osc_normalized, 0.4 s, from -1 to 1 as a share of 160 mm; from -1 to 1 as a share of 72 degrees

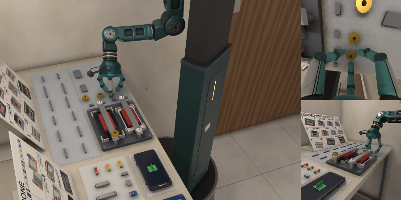R 200 225 23, 0 0 -100, 61 -80 0, 39, tips 0 -28 153, 24 14 152, -24 14 153. Base. Camera -661 1200 1030, 43 -64 -63, -82 -58 3

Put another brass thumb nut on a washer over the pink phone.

[-0.001, -0.001, -0.043, 0.000, 0.000, 0.000, 0.47, 0.000, 0.000, 0.000, 0.000, 0.000, 0.000, 0.000, 0.000, 0.000, 0.000, 0.000, 0.000]
